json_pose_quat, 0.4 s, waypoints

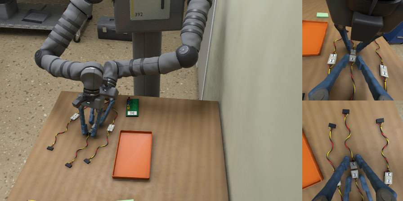R 494 -296 18, 28 -14 -95, -43 -90 1, 21. L 437 -269 19, 77 -36 -53, -43 -90 0, 23. Camera 1490 -183 971, -77 11 -63, 13 99 1
{"right": {"position": [0.494, -0.296, 0.018], "rotation": [0.037, 0.964, -0.215, 0.154], "gripper": 0.021}, "left": {"position": [0.437, -0.269, 0.019], "rotation": [0.106, 0.853, -0.191, 0.473], "gripper": 0.023}}

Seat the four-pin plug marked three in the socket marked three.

{"right": {"position": [0.488, -0.292, 0.017], "rotation": [0.037, 0.964, -0.213, 0.152], "gripper": 0.012}, "left": {"position": [0.438, -0.268, 0.018], "rotation": [0.102, 0.854, -0.189, 0.473], "gripper": 0.013}}
